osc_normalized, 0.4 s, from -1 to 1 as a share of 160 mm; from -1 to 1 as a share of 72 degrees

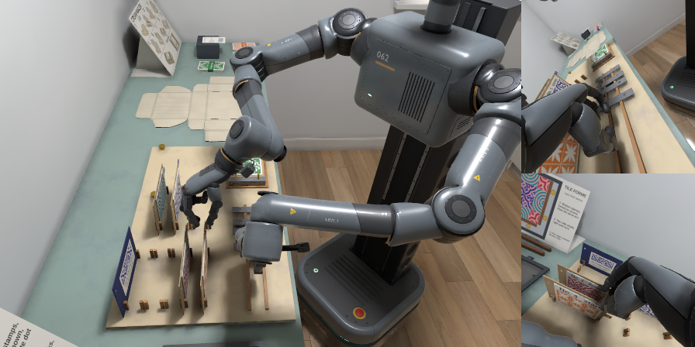R 655 -77 168, 15 23 -96, 83 -56 0, 13, tips 17 32 124, 25 62 125, 6 62 125, -13 40 67. L 574 16 57, 0 -1 -100, 38 92 -1, 13, tips 17 -26 108, 26 -67 109, 6 -43 75, -13 -40 66. Base. Camera 924 459 814, -48 -59 -65, -80 60 3

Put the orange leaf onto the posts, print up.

[0.000, -0.003, -0.278, 0.000, 0.000, 0.000, 0.94, -0.001, 0.037, 0.000, -0.003, -0.034, 0.005, 0.000, -0.027, -0.001, 0.000, 0.000, 0.000, 0.036, 0.058, -0.114, 0.000, 0.000, 0.000, 0.73, 0.000, 0.000, 0.000, 0.000, 0.000, 0.000, 0.000, 0.000, 0.000, 0.000, 0.000, 0.000, 0.000, 0.000, 0.000]
